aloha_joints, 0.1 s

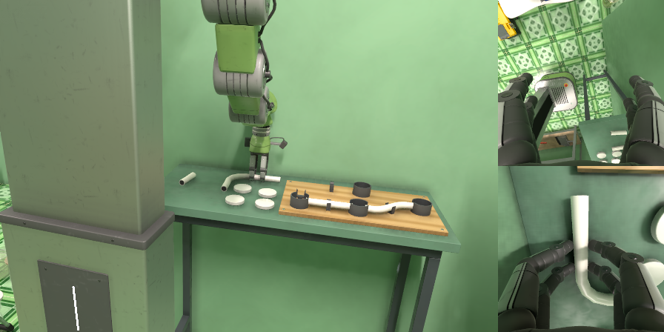R joints -6 27 18 42 147 104 -34, 603 -145 17, 0 0 -100, -99 -11 0, 18, tips 19 -17 147, 18 17 147, -18 17 147, -18 -16 147. L joints 44 -18 86 48 113 156 -123, 375 483 225, 0 0 -100, 98 -20 0, 126, tips 18 74 147, 18 -74 147, -18 -74 147, -18 74 147. Torso joints 800. Base. Camera -661 -415 512, 92 22 -34, 25 -97 5
[0.770, -0.313, 1.500, 0.835, 1.971, 2.724, -2.140, 1.00, 0.018, 0.074, 0.147, 0.018, -0.074, 0.147, -0.018, -0.074, 0.147, -0.018, 0.074, 0.147, -0.099, 0.472, 0.314, 0.727, 2.570, 1.823, -0.586, 0.14, 0.019, -0.017, 0.147, 0.018, 0.017, 0.147, -0.018, 0.017, 0.147, -0.018, -0.016, 0.147, 0.800, 0.000, 0.000, 0.000]

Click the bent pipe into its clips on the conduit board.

[0.770, -0.312, 1.500, 0.835, 1.971, 2.724, -2.140, 1.00, 0.018, 0.074, 0.147, 0.018, -0.074, 0.147, -0.018, -0.074, 0.147, -0.018, 0.074, 0.147, -0.100, 0.470, 0.316, 0.728, 2.568, 1.826, -0.586, 0.00, 0.019, 0.010, 0.133, 0.018, -0.019, 0.126, -0.018, -0.017, 0.127, -0.018, 0.016, 0.127, 0.800, 0.000, 0.000, 0.000]
